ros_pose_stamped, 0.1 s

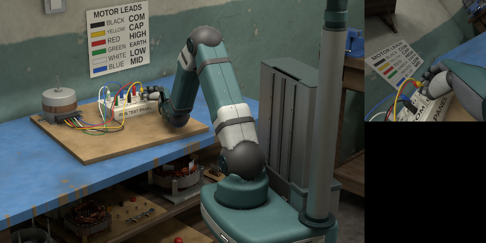R 100 -671 84, 61 -79 -5, -79 -61 4, 8, tips 16 37 123, 24 60 125, 6 59 124. Base. Camera 706 1190 760, -35 -86 -37, -93 38 0
pose: {position: {x: 0.0998, y: -0.6711, z: 0.0836}, orientation: {x: 0.655, y: -0.309, z: 0.613, w: 0.317}}
gripper: {position: 0.0076}
thumb: {thumb_x: 0.0156, thumb_y: 0.0369, thumb_z: 0.1230}
index: {index_x: 0.0240, index_y: 0.0598, index_z: 0.1252}
middle: {middle_x: 0.0065, middle_y: 0.0591, middle_z: 0.1243}
base: {forward: 0.0000, left: 0.0000, turn_left: 0.000}

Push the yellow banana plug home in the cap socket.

pose: {position: {x: 0.1010, y: -0.6708, z: 0.0908}, orientation: {x: 0.650, y: -0.312, z: 0.618, w: 0.314}}
gripper: {position: 0.0124}
thumb: {thumb_x: 0.0156, thumb_y: 0.0342, thumb_z: 0.1230}
index: {index_x: 0.0239, index_y: 0.0624, index_z: 0.1252}
middle: {middle_x: 0.0063, middle_y: 0.0618, middle_z: 0.1243}
base: {forward: 0.0001, left: 0.0000, turn_left: 0.000}
